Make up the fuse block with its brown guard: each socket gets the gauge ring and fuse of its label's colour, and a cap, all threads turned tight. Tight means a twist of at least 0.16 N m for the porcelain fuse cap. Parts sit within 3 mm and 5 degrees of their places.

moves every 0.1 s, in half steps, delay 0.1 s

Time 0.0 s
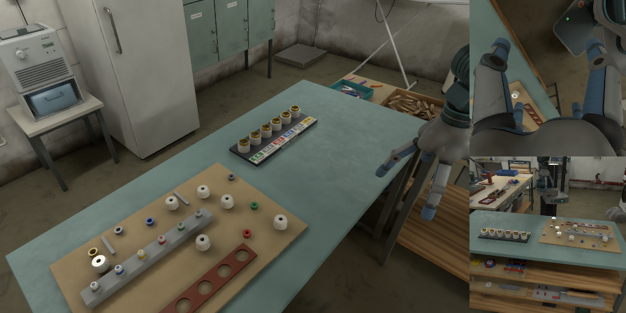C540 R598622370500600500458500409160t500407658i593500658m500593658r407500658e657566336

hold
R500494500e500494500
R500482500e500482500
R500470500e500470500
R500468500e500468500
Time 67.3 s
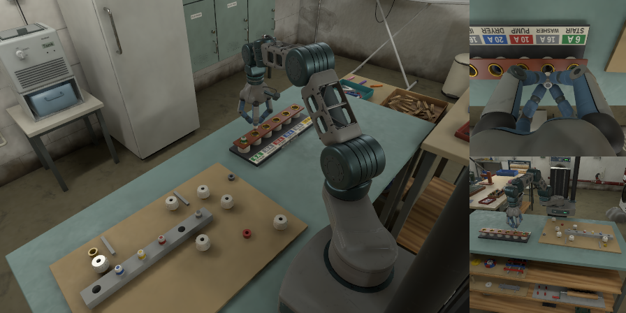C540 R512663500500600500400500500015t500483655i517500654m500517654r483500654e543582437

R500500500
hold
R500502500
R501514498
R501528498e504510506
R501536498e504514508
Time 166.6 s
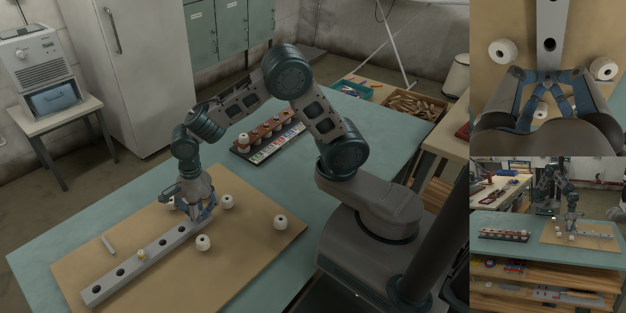C540 R464678401500600500498500600019t500481657i519500658m500519657r481500657e523572406

Rt500503498i494500497m500495497r505500497
Rt500507496i488500493m500489494r511500494
Rt500511494i483500490m500484491r516500491
Rt500510495i484500491
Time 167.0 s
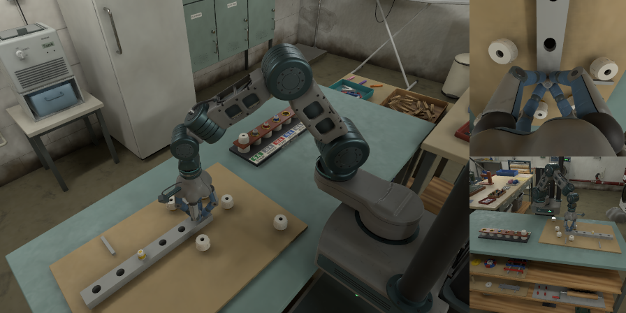C540 R464678401500600500498500600016t500483657i517500657m500517657r482500657e523572406

R500488500
R500470500
R501444503i485500492
R504418506
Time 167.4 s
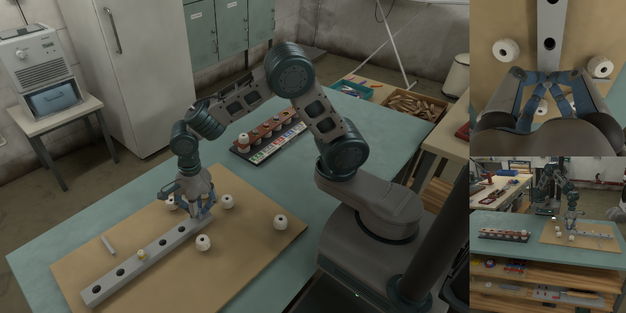C540 R464675401500600500498500600014t500483656i516500657m500517657r483500657e525571406

R517412528
R541430567
R560456601
R570480616
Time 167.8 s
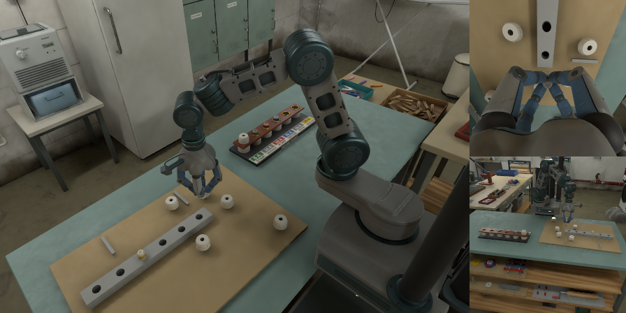C540 R470658410500600500498500600014t500483656i516500657m500517657r483500657e535566410

R572496616
R572500616
R571500618
R571500618
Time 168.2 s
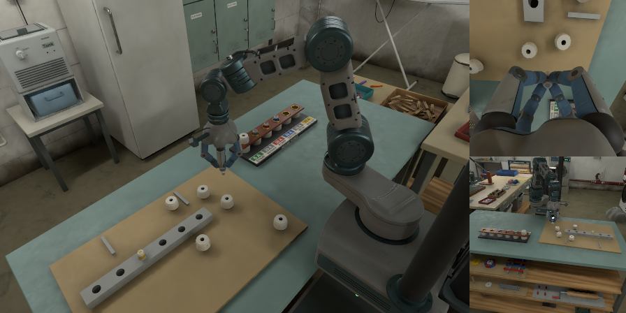C540 R483657432500600500498500600014t500483656i516500657m500517657r483500657e548563419

R571500618
R571500618
R571500618e539506544
R572500616
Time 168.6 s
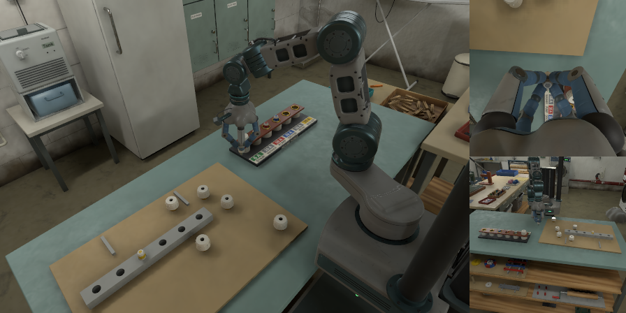C540 R498657456500600500498500600014t500483656i516500657m500517657r483500657e557563428

R572500616
R569498618
R569500618
R571500618
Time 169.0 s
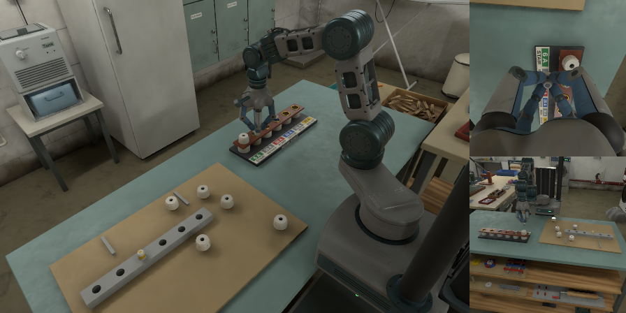C540 R513657481500600499498501600014t500483656i516500657m500517657r483500657e564565437

R572500616
R572500616
R570500616
R568500615
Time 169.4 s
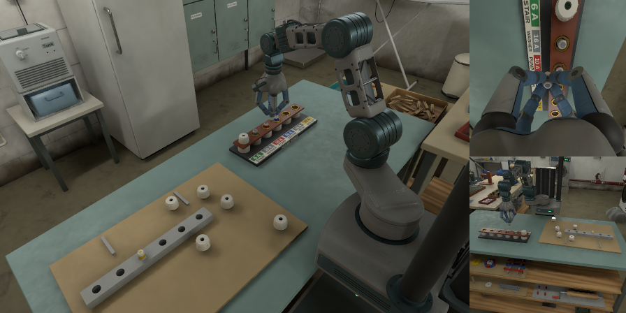C540 R530657508500600499498501600014t500483656i516500657m500517657r483500657e567569449

R563502607
R557506594
R546512577
R534520558
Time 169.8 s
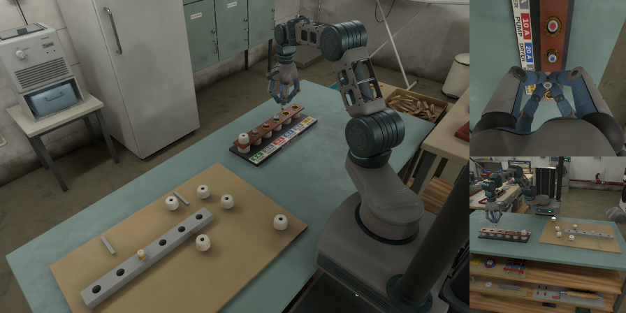C540 R543658529500600499498501600014t500483656i516500657m500517657r483500657e570578463

R521526536
R509526516
R501520503
hold
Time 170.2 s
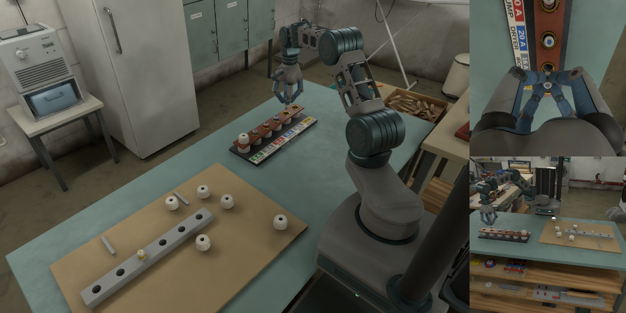C540 R547663536500600499498501600014t500483656i516500657m500517657r483500657e571584469

hold
R500498500
hold
R500502500
R500514500
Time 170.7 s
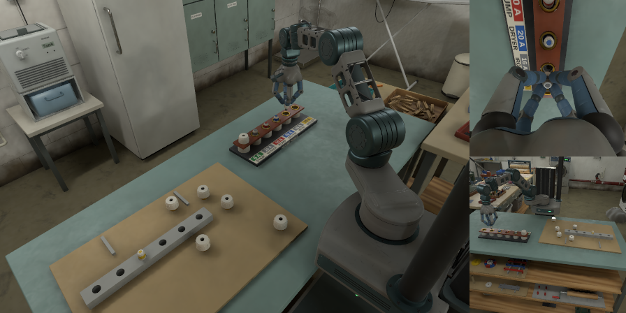C540 R547663536500600500498500600014t500483656i516500657m500517657r483500657e571584469

R499528502e506512507
R499536502
R500536500
R498530499
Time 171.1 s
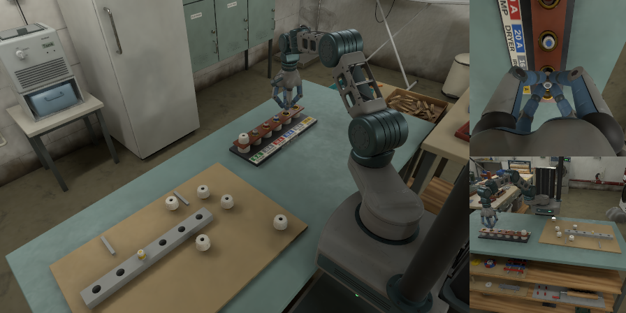C540 R547668536501600500498500600014t500483656i516500657m500517657r483500657e571586471

R498524499
R500518500
R500514500
R500508500
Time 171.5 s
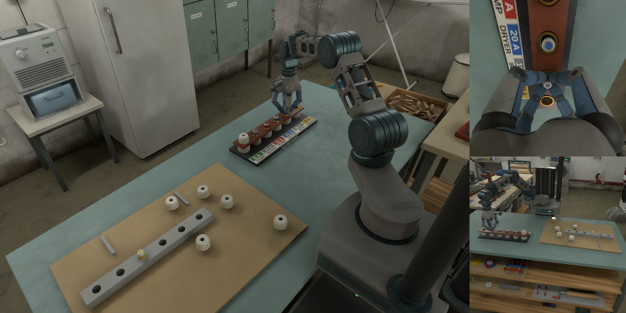C540 R546674536500600500498500600014t500483656i516500657m500517657r483500657e571587472

hold
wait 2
Rt500504498i492500496m500492496r508500496
Rt500500501i500500499m500501500r500500501
R500498500t500498500i502500500m500502500r498500500
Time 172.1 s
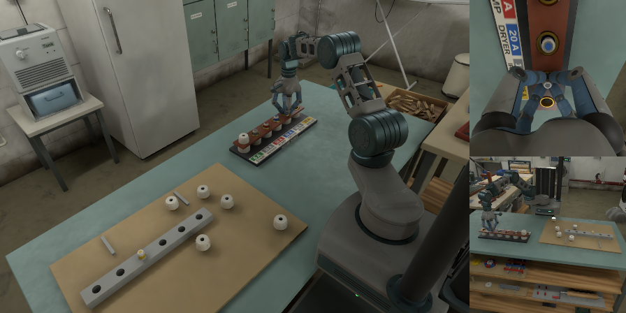C540 R546675536500600500498500600015t500483657i517500657m500517657r483500657e571587472

Rt500496500i504500500m500504500r496500500
Rt500489499i511500500m500510500r489500499
Rt500484500i516500500m500516500r484500500
hold
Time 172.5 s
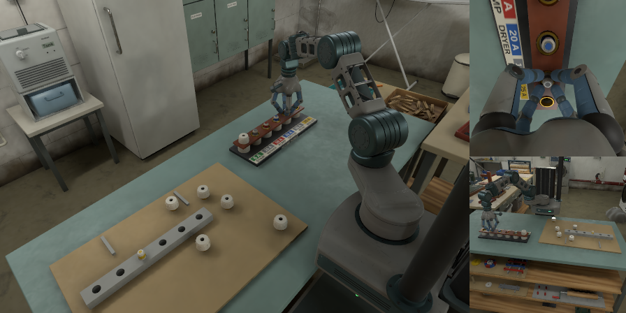C540 R546675536500600500498500600025t500478657i522500657m500522657r478500657e571587472

Rm500508500r492500500
Rr497500500
hold
R501490498
R501472498
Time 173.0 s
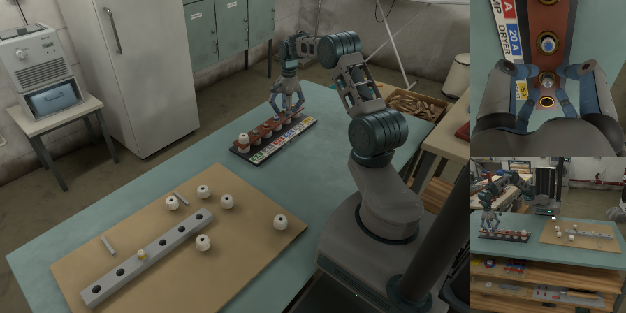C540 R546675536500600500498500600050t500465657i535500657m500535657r465500657e571587472

R490454486
R472444460
R449450430
R433470405
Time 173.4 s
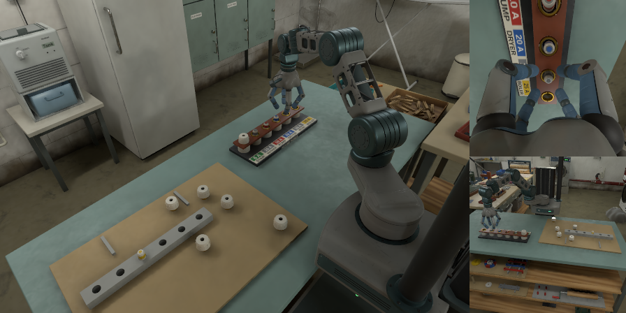C540 R544666532500600500498500600051t500465657i535500657m500535657r465500657e571583468

R425488393
R424498389
R422500388
R424500389
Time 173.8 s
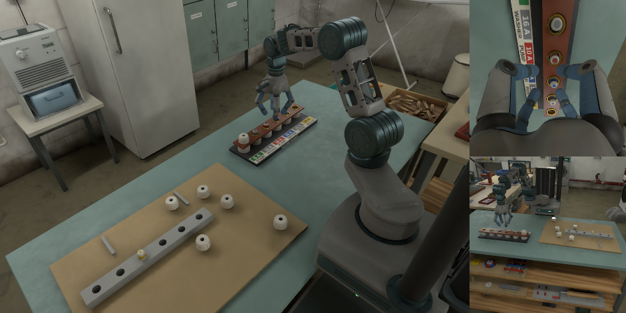C540 R529662512500600501498499600051t500465657i535500657m500535657r465500657e566573454

R423500390e478482449
R423500390
R423500390
R422500388
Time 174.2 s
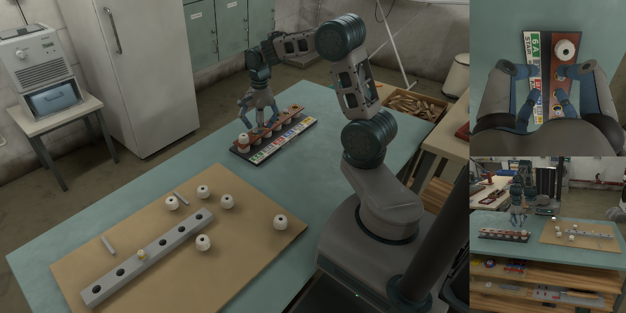C540 R515663491500600501498499600051t500465657i535500657m500535657r465500657e561568443

R422500388
R423498390
R423500390
R422500390
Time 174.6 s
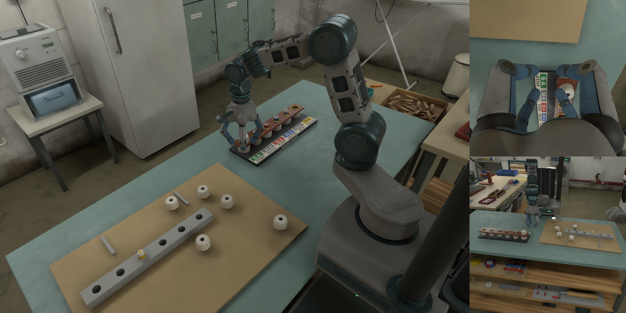C540 R499663468500600500498500600051t500465657i535500657m500535657r465500657e553566433

R424500389
R424500389
R423500390e450510462
R423500390
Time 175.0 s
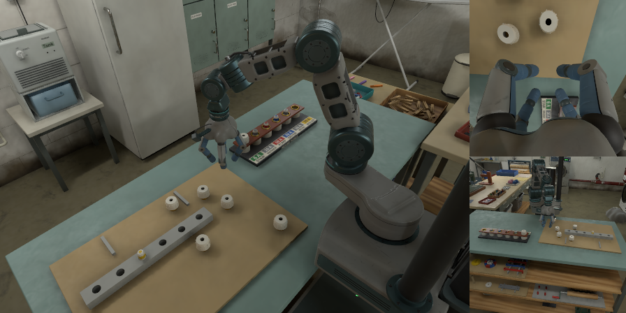C540 R481663442501600500498500600051t500465657i535500657m500535657r465500657e543566424

R423500390
R422500388
R422500390
R423500390
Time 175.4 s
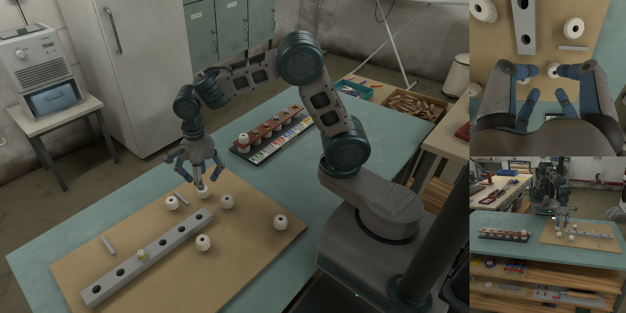C540 R464663419501600500498500600051t500465657i535500657m500535657r465500657e530569414

R423500390
R424500389
R425500391
R427500394
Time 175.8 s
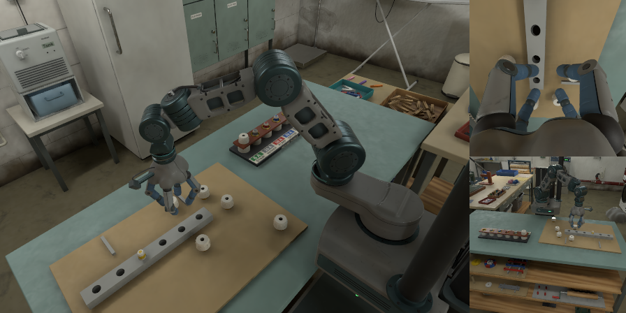C540 R448662396501600500498500600051t500465657i535500657m500535657r465500657e516575402

R430502401
R439506411
R452512429
R464522448
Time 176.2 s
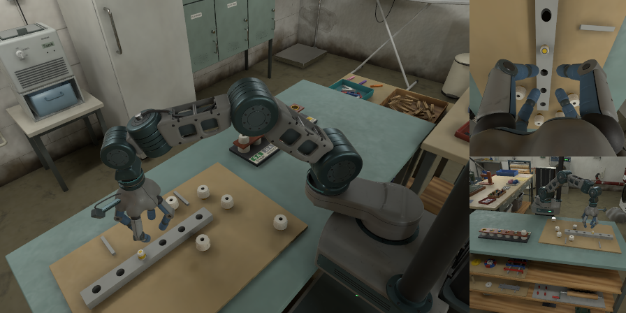C540 R434663376501600500498500600051t500465657i535500657m500535657r465500657e503584388

R478526468
R490526488
R496518499
hold
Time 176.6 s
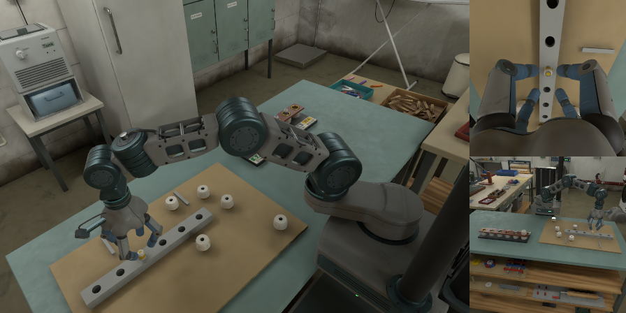C540 R428668368501600500498500600051t500465657i535500657m500535657r465500657e498590382

R500502500
hold
hold
R502518501t500505500i495500500m500495500r505500500
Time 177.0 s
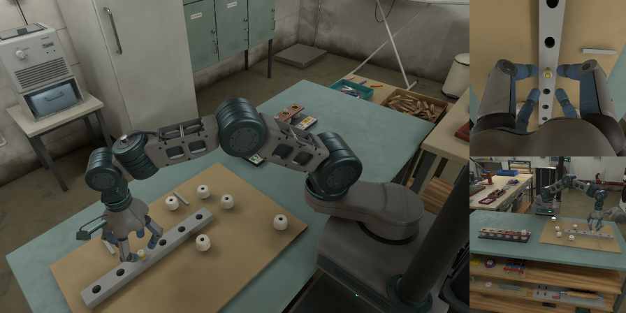C540 R428669368500600500498500600051t500465657i535500657m500535657r465500657e498590382

R502536501t500511500i489500500m500489500r512500500
R502542501i489500500m500489500e496518505
R499534502t500502500i498500500m500499500r501500500
R500522500t500503499i494500498m500494498r506500498
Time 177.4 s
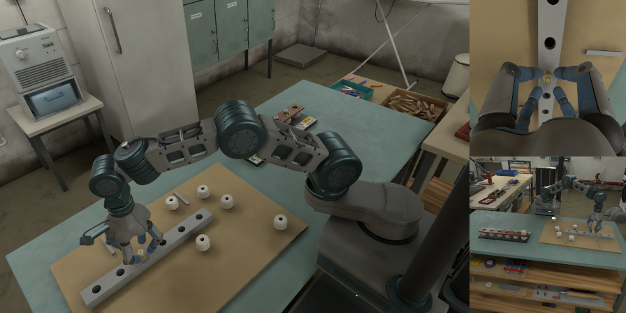C540 R428675368501600500498500600034t500474657i527500657m500526657r474500657e497592382

R500510500t500504500i496500500m500496500r504500500
Rt500503499i495500498m500494498r506500498
Rt500506498i491500496m500490496r510500496
R500500500t500500501i500500501m500499500r501500500
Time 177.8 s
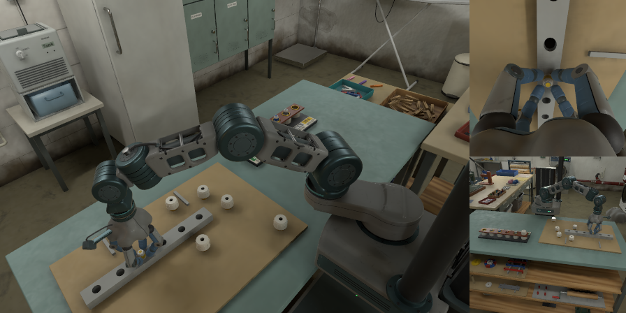C540 R428678368500600500498500600025t500477657i522500656m500522657r478500657e496594382

Rt500503500i496500499m500496499r505500499
Rt500506497i491500496m500492496r509500496
Rt500509496i486500494m500487494r513500494
Rt500506497i490500495m500491496r509500495
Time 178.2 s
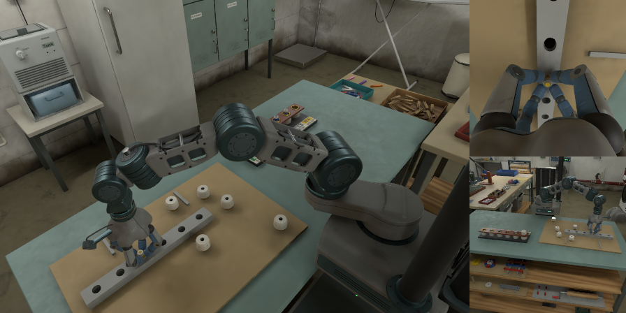C540 R428678368500600500498500600017t500481656i518500655m500517655r483500655e496594382

Rt500506498i489500495m500490496r511500495
R500490500
R500472500m500490495
R502446501t500506497
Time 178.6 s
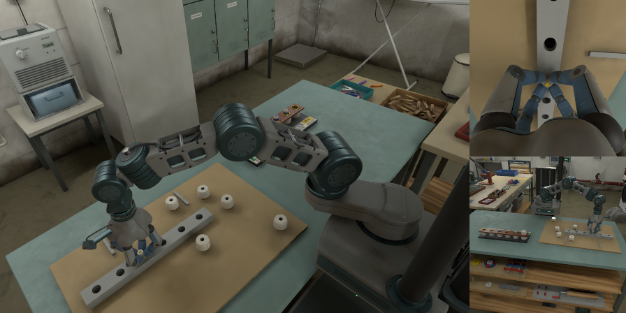C540 R428678368500600500498500600015t500482655i518500655m500516655r484500655e496594382

R501420503r511500494
R516412525
R542426560
R565452590
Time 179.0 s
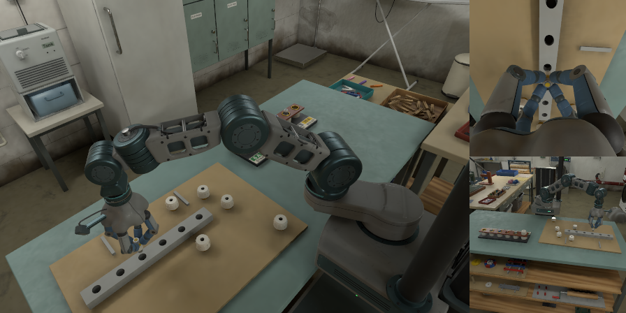C540 R429663370500600500498500600015t500482655i518500655m500516655r484500655e500588384

R576478605
R579494608
R578500610
R578500610
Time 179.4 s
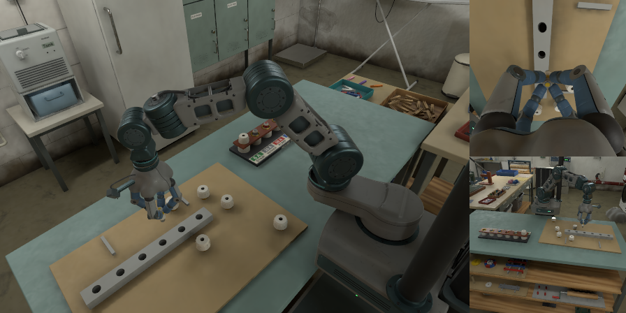C540 R444657390500600500498500600015t500482655i518500655m500516655r484500655e514575397

R579500608e569474566
R579498608
R578498610
R577500608
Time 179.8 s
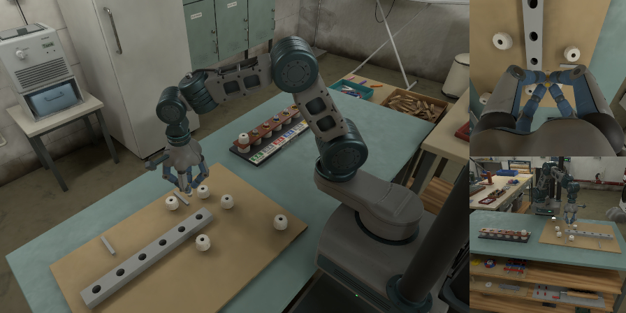C540 R461657413500600500498500600015t500482655i518500655m500516655r484500655e529569411

R575500607
R578500610
R578500610
R577500608
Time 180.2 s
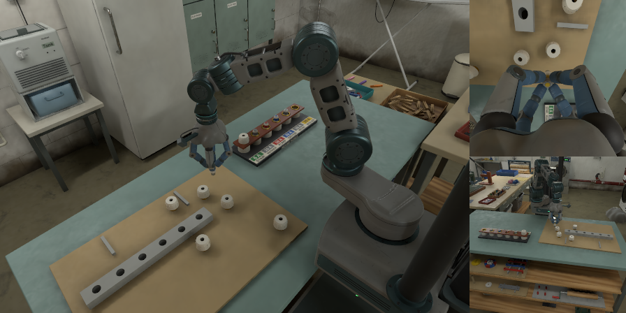C540 R477657435500600500498500600015t500482655i518500655m500516655r484500655e543566421

R577498608
R577500608
R578500610
R577500610
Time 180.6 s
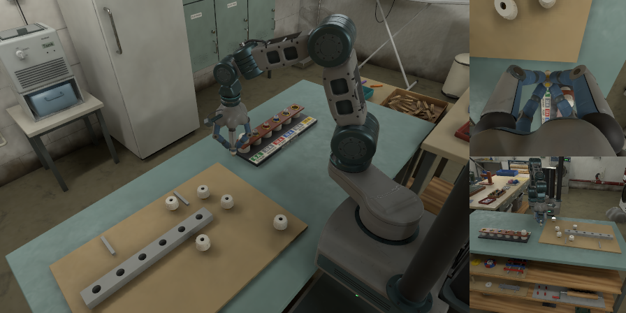C540 R493657458500600500498500600015t500482655i518500655m500516655r484500655e553564429

R577498608e541506545
R577500608
R579500608
R577500610
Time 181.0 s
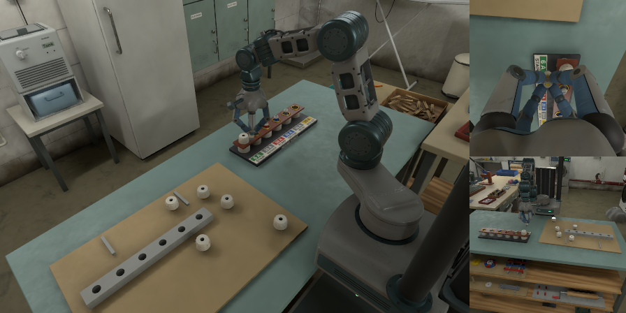C540 R507657477500600500498500600015t500482655i518500655m500516655r484500655e561566438

R577500610
R579500608
R577500608
R577500608
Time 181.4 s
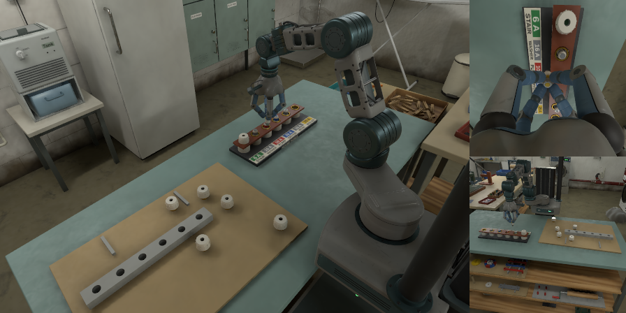C540 R526657503500600499498501600015t500482655i518500655m500516655r484500655e567569449

R577500608
R577500608
R574500604
R568502598t500505498i488500494
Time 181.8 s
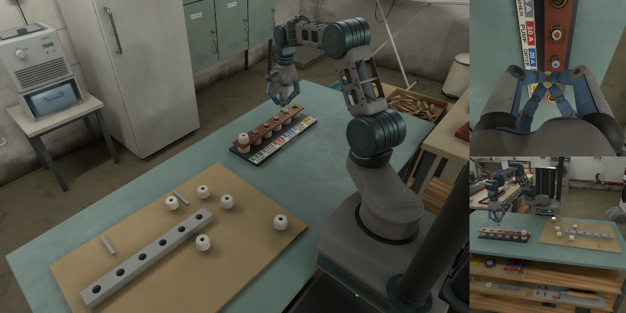C540 R542657525500600499498501600015t500482655i518500655m500516655r484500655e571576462

R560506586
R547514569
R534522551
R520526531
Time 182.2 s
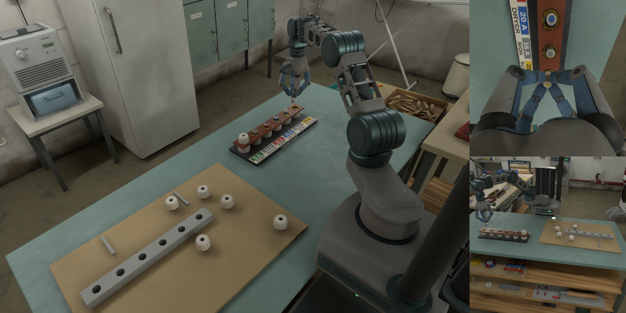C540 R555658543500600499498501600015t500482656i518500655m500516655r484500655e574589474

R510526514
R500518504
R498508499
hold
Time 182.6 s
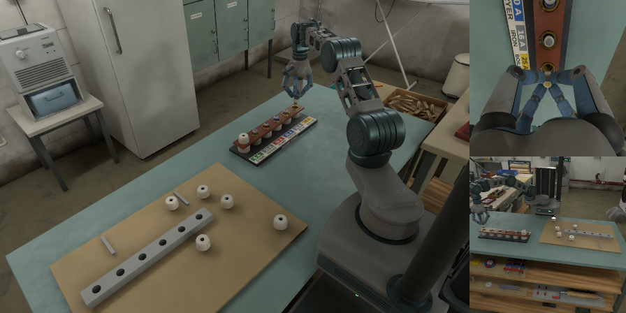C540 R558663548500600499498501600015t500482656i518500655m500516655r484500655e575594478

hold
hold
R500514500
R502528501
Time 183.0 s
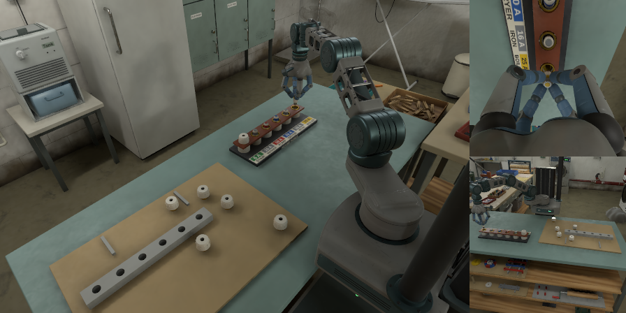C540 R558663547500600500498500600015t500482656i518500655m500516655r484500655e575593477

R502538501
R500536500
R500530500
R500524500e507508503
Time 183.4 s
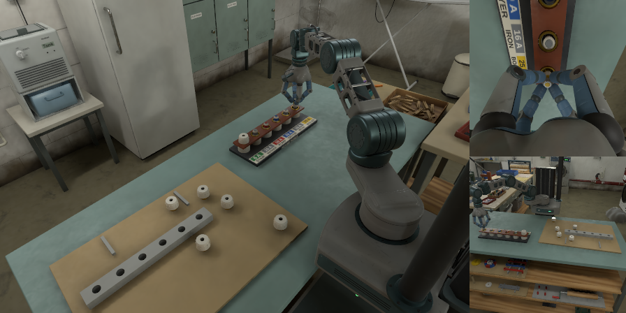C540 R558670548500600500498500600015t500482656i518500655m500516655r484500655e575595478

R500518500
R502512501
R500506500
R500502500
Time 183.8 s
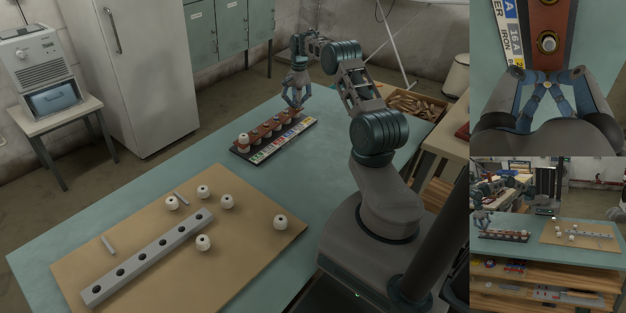C540 R558674548500600500498500600015t500482656i518500655m500516655r484500655e576596479

hold
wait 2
Rt500502499i494500497m500495497r506500497
Rt500500499i499500500m500500501r499500500
Rt500498500i502500500m500502500r498500500
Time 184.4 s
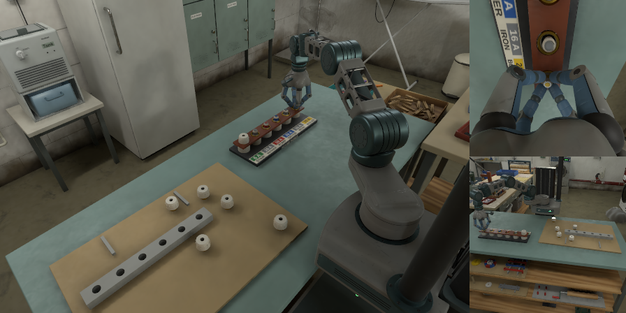C540 R558675548500600500498500600015t500482656i518500655m500516655r484500655e576596479

Rt500496500i504500500m500504500r496500500
Rt500489501i512500500m500512500r488500500
Rt500476501i525500501m500526501r475500501
Rt500479501i522500502m500524502r477500502
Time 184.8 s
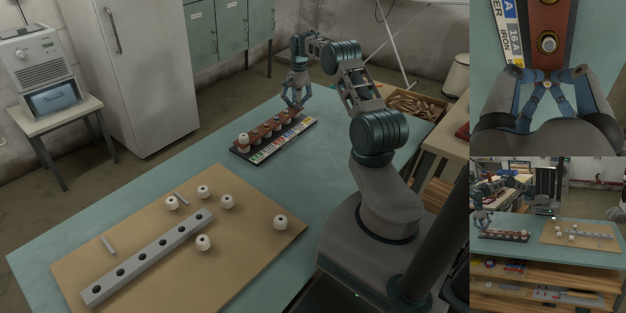C540 R558675548500600500498500600025t500476656i523500655m500521655r479500655e576596479

Rt500486501
Ri507500501r493500501
Rr497500500
R499490497m500502500r498500500
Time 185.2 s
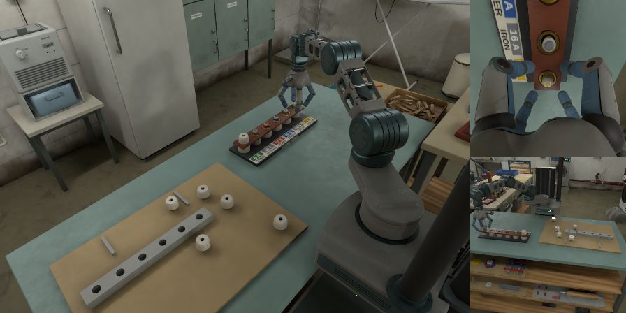C540 R558675548500600500498500600068t500456657i543500657m500543657r457500657e576596479

R494472493
R481460476500496500500
R459458449500488500500
R441466423500478500500
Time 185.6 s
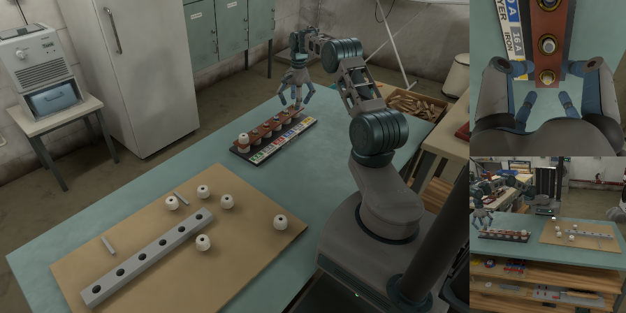C540 R557670546500600500497500600071t500455657i545500658m500545657r455500657e575593477

R427480404500468500500
R419494395498462499500
R417500390498460499500
R417500390498460499500
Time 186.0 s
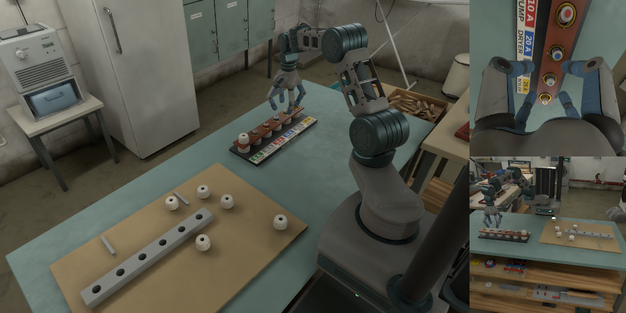C540 R543665527500600501477499597071t500455657i545500658m500545657r455500657e571579464

R418498393497460501500e480472446
R416498394497460501500e478480449
R418500393498460499500e475484452
R416500392498460499500
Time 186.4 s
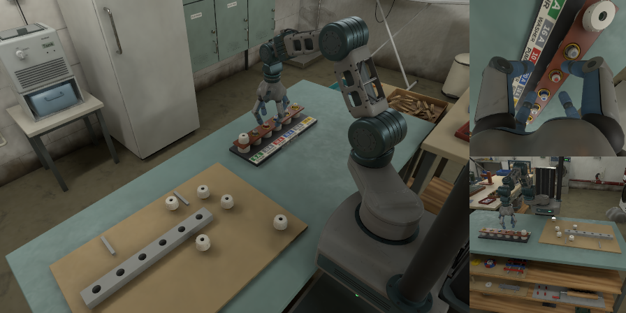C540 R527665508500600501453500588071t500455657i545500658m500546657r455500657e566572452

R418500393498460499500
R418500393497460501500
R416500392499460502500
R416500392500460500500
